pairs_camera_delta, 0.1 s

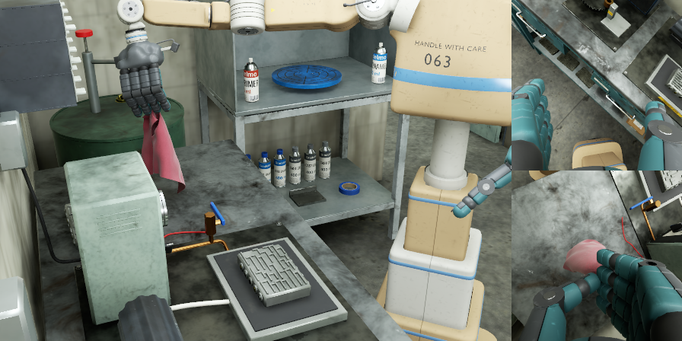R -293 -185 1638, 20 96 18, -15 21 -97, 0, tips 0 -8 176, 43 10 182, 14 10 182, -14 10 182, -43 10 182. L 492 106 1106, -39 92 0, -87 -37 33, 156, tips 0 97 180, 43 -93 183, 14 -93 183, -14 -93 183, -43 -93 183. Camera 837, -2 -90 -44

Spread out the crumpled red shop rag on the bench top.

R: position x=+1 y=+1 z=-1 thumb thumb_x=+0 thumb_y=+18 thumb_z=-10 index index_x=+0 index_y=-9 index_z=-4 middle middle_x=+0 middle_y=-9 middle_z=-4 ring ring_x=+0 ring_y=-9 ring_z=-4 little little_x=+0 little_y=-9 little_z=-4 | L: position x=+0 y=+0 z=+0
